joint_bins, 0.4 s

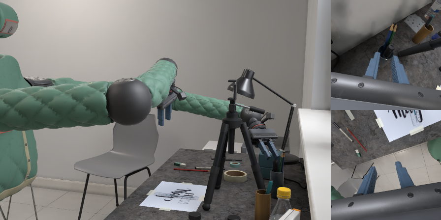R joints 95 -5 -83 94 98 -75 114, 540 416 274, -11 33 -94, -26 -92 -29, 42. L joints 84 63 -91 77 135 -48 -59, 942 485 146, 45 -67 -59, -80 -59 6, 26. Torso joints 571. Camera 983 -1078 554, -28 95 -15, 96 28 1

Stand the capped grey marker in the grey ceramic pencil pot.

126 128 129 128 127 127 128 97 130 144 128 134 133 120 121 61 129
